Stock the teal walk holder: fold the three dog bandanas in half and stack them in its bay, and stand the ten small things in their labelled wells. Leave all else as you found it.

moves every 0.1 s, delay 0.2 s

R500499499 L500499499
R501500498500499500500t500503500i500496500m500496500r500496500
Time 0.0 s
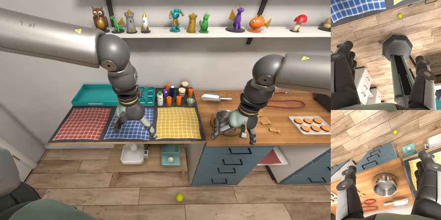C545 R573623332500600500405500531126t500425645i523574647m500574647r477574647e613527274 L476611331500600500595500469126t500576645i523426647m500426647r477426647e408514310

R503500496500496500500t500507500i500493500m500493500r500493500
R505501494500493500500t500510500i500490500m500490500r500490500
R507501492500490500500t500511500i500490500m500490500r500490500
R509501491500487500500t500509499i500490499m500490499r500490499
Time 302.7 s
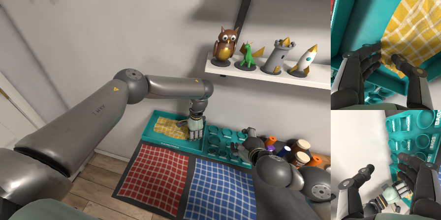C545 R583628332517557580471581449049t500466645i523533647m500533647r477533647e623618220 L538660362500600501476500597019t500519645i523482647m500482646r477482647e478560329

L498501502r500507498
L498501503t500494498i500504499m500504499r500505499
L497502502t500496499i500503500m500503500r500503500
L497502502t500498500
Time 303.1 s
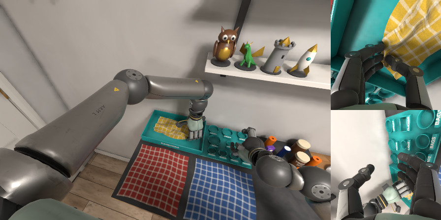C545 R583628332517557580471581449049t500466645i523533647m500533647r477533647e623618220 L538660362500600500476500597000t500507640i523489644m500489644r477489644e479561329

L497502503t500500501i500500501m500502501r500499501
L497503503t500502502i500499501m500501501r500498501
L497503503t500503502i500498501m500500501
Lt500504502i500498501r500498501
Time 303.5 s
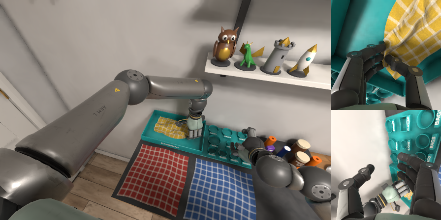C545 R583628332517557580471581449049t500466645i523533647m500533647r477533647e623618220 L538660364500600500476500597000t500507641i523491644m500489645r477492644e479561329

hold
Lt500504502i500498502m500498502r500498502
Lr500498501
Lt500504502
Lt500503501
Lt500502501i500495500m500495500r500496499
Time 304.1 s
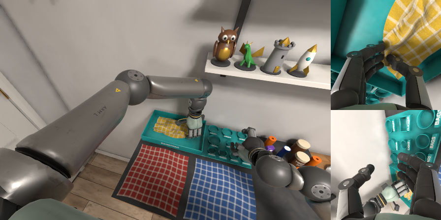C545 R584628332517557580471581449049t500466645i523533647m500533647r477533647e623618220 L538660365500600500476500597003t500510643i523490645m500489645r477490646e479561329

Lm500494500
Li500494501m500494501r500496499
Li500493501m500493501r500494500
Li500493502m500492502r500493502
Li500492502r500492502
Li500492502m500492502r500492502
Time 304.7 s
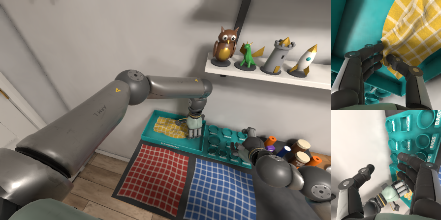C545 R584628332517557580471581449049t500466645i523533647m500533647r477533647e623618220 L538660365500600500476500597006t500510643i523487645m500486645r477485645e479561328

Li500492501m500492501r500492501
Li500492501m500492501r500491501
Li500492502m500492502r500491502
Li500492502m500491502r500490502
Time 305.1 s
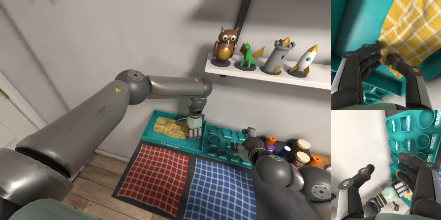C545 R584628332517557580471581449049t500466645i523533647m500533647r477533647e623618220 L538660365500600500476500597013t500511644i523481646m500480645r477478646e480561328

Li500492502m500491502r500490502
Li500492501m500492501
Li500492501m500492501r500491501
Li500492501m500492501r500491501
L499499499500500500500t500509501i500505500m500505500r500505500
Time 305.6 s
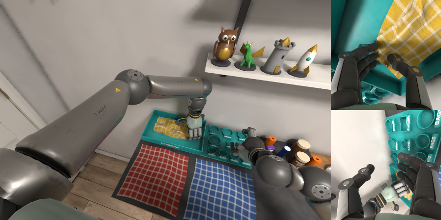C545 R584628332517557580471581449049t500466645i523533647m500533647r477533647e623618220 L538660365500600500475500597021t500512644i523475646m500473646r477471647e479561329

L499501499t500513501m500508501r500511500
L499503498501500500500m500510500r500512499
L498502497m500505500
L497500499t500507500r500502499
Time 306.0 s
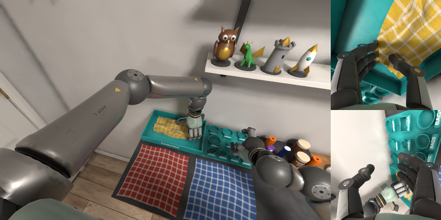C545 R584628332517557580471581449049t500466645i523533647m500533647r477533647e623618220 L538659365501600499475501597026t500515645i523473647m500472647r477470647e479561328

Lr500499500
Lt500505500i500499500
hold
hold
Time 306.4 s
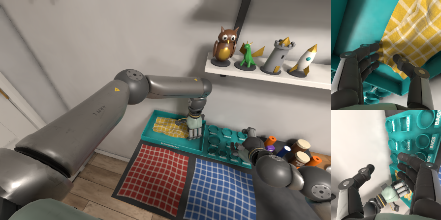C545 R583628332517557580471581449049t500466645i523533647m500533647r477533647e623618220 L538660365500600500475500597028t500525644i523478646m500479646r477479646e479561329

Lt500499500i500501500m500501500r500501500
Lt500492498i500504499m500504499r500504499
Lt500486496i500507498m500506498r500507498
Lt500484495i500508498m500507498r500508498
L499498499m500507498r500507498
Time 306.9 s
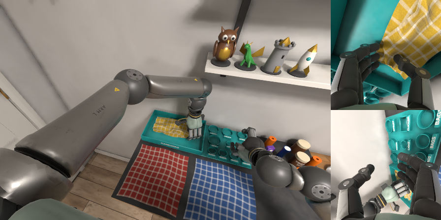C545 R583628332517557580471581449049t500466645i523533647m500533647r477533647e623618220 L538660364500600500475500597026t500524644i523479646m500481646r477480646e479561329

L499498500501500500500t500491498i500505499m500506499r500506499
L498498501t500494499i500505499m500505499r500505499
L498499501i500505500m500504500r500504500
L498498502t500496500i500504500m500504500r500504500
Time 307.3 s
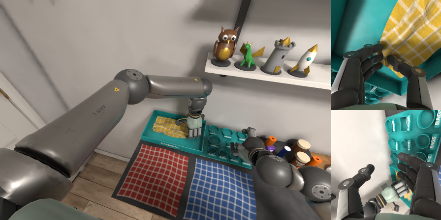C545 R583628332517557580471581449049t500466645i523533647m500533647r477533647e623618220 L538660365500600501475499597004t500510640i523487644m500488644r477488644e479561328

L498498502t500496499i500504500m500504500
L498498502t500497500r500503500
L498497502t500499501m500503500r500501501
L498497501t500502502i500499501m500502500r500499501
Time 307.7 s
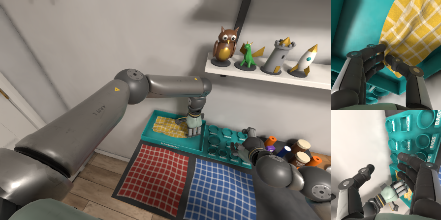C545 R583628332517557580471581449049t500466645i523533647m500533647r477533647e623618219 L537659366500600501475499597000t500508640i523491644m500490645r477492644e479560328

L498498500t500503502m500502500
Lt500503502i500498502m500501500r500498501
Lt500503501
Lt500503501
Lm500500501r500499501
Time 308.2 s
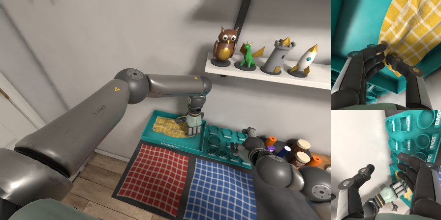C545 R583628332517557580471581449049t500466645i523533647m500533647r477533647e623618219 L537658367500600501475499597002t500511643i523490646m500491645r477491645e479560328

Lt500502501i500499500
Lt500502501
L499499499499500500500t500502501i500498500m500499500r500499500
L499500499t500504501i500496501m500496500r500496500
L498502499499500500500t500505501i500494501m500493500r500494500
L498502499498500499500t500505500i500494500m500493500r500494500
Lt500504500i500496500
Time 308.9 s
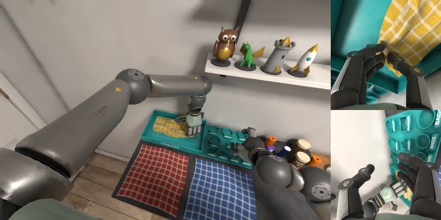C545 R583628332517557580471581449049t500466645i523533647m500533647r477533647e623618219 L537659367500600500475500597007t500514644i523488646m500490646r477489646e480560328

Lt500502500
hold
hold
hold
L498500500
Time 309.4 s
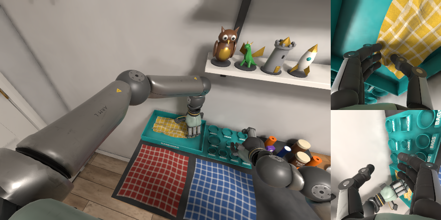C545 R583628332517557580471581449049t500466645i523533647m500533647r477533647e623618220 L537659367501600498475502597018t500519645i523483646m500483646r477483646e480561328

L498501499
L499502499
L499503499
Li500499500
L498502499
L498502499500500500500t500501501
